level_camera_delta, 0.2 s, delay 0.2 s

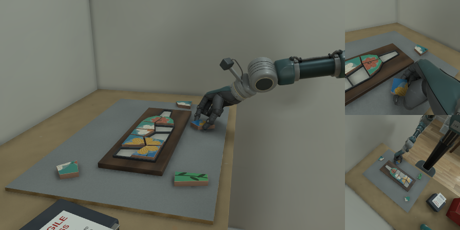R 87 328 793, -51 84 -20, -37 0 93, 26, tips 15 17 124, 15 73 125, 7 44 73, -10 40 65, -21 39 59. Base. Camera 354, 0 36 93, 100 0 0

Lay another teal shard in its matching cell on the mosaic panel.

R448466450500477501484t501514498i502488498m500500496r500500496l501500496 B500500500
